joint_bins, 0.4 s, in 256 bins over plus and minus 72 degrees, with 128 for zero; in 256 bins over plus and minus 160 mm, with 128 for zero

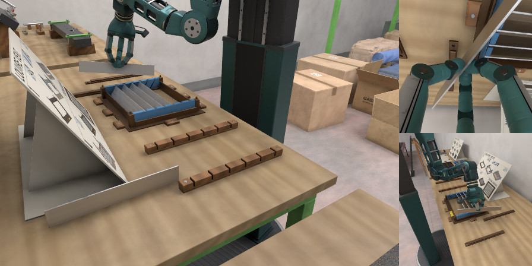R joints 74 7 109 -18 -87 -125, 193 -373 100, 28 -2 -96, 60 79 16, 0, tips 0 -10 152, 6 3 150, -5 3 151. Torso joints 812. Base. Camera 794 558 399, -66 -59 -47, -67 74 1

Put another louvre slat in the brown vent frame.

136 106 154 129 106 165 53 128 128 128 128 128 128 128 128 128 128 128 128 128
